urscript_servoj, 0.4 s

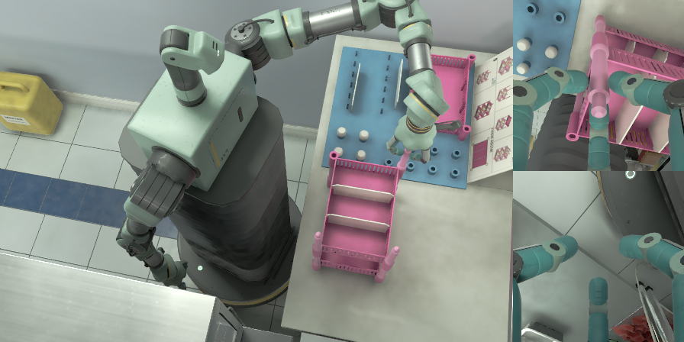R joints -26 11 -9 38 -140 17 118, -71 -290 479, -3 7 -100, 89 46 0, 40, tips 0 -28 147, 24 14 147, -24 14 147. L joints 106 38 -97 101 -114 111 -2, 497 194 1179, 1 2 -100, 89 -46 0, 21, tips 0 18 145, 16 -9 145, -16 -9 145. Torso joints 503. Base. Camera 525 -447 2428, -25 31 -92, 88 47 -8
servoj([-0.4545, 0.1940, -0.1509, 0.6588, -2.4508, 0.3038, 2.0584]) # right
rq_move(184) # right
set_thumb([0.000, -0.028, 0.147]) # right
set_index([0.024, 0.014, 0.147]) # right
set_middle([-0.024, 0.014, 0.147]) # right
servoj([1.8471, 0.6696, -1.6920, 1.7574, -1.9960, 1.9428, -0.0349]) # left
rq_move(218) # left
set_thumb([0.000, 0.018, 0.145]) # left
set_index([0.016, -0.009, 0.145]) # left
set_middle([-0.016, -0.009, 0.145]) # left
set_torso([0.503])
set_base([0.000, 0.000, 0.0000])

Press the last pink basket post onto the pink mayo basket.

servoj([-0.4555, 0.1931, -0.1483, 0.6610, -2.4570, 0.3052, 2.0614]) # right
rq_move(183) # right
servoj([1.9544, 0.7085, -1.7098, 1.7009, -1.9560, 2.0328, -0.1312]) # left
rq_move(170) # left
set_thumb([0.000, 0.031, 0.146]) # left
set_index([0.028, -0.015, 0.146]) # left
set_middle([-0.027, -0.016, 0.146]) # left
set_base([0.000, 0.000, -0.0002])
